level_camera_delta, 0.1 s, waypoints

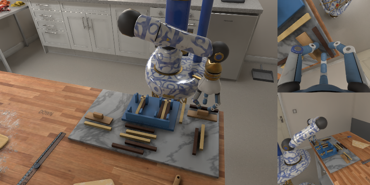R 267 583 629, 0 100 0, 98 0 22, 30, tips 0 -23 146, 20 12 147, -20 12 146. Base. Camera 625, -2 63 78, 100 3 0

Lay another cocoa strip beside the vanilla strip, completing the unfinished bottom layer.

R500508500500499501497t500502500i497498500m502499500 B500500500
